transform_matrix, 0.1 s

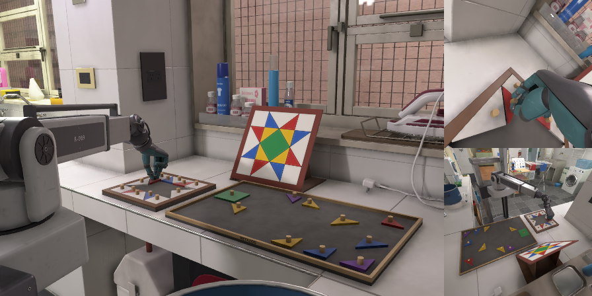R 759 193 903, 0 0 -100, 99 -12 0, 4, tips 15 39 122, 24 61 122, 6 54 123, -8 30 71, -18 31 64. Base. Camera -388 -659 1307, 87 44 -21, 44 -90 -3
matrix: 0.124 0.992 0.004 0.759 0.992 -0.124 0.000 0.193 0.000 0.004 -1.000 0.903; gripper: 0.004; thumb: 0.015 0.039 0.122; index: 0.024 0.061 0.122; middle: 0.006 0.054 0.123; ring: -0.008 0.030 0.071; little: -0.018 0.031 0.064
base: 0.000 0.000 0.000

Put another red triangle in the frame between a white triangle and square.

matrix: 0.123 0.992 0.004 0.760 0.992 -0.123 -0.001 0.194 0.000 0.004 -1.000 0.900; gripper: 0.000; thumb: 0.016 0.043 0.120; index: 0.023 0.057 0.122; middle: 0.007 0.054 0.123; ring: -0.008 0.030 0.070; little: -0.017 0.031 0.064
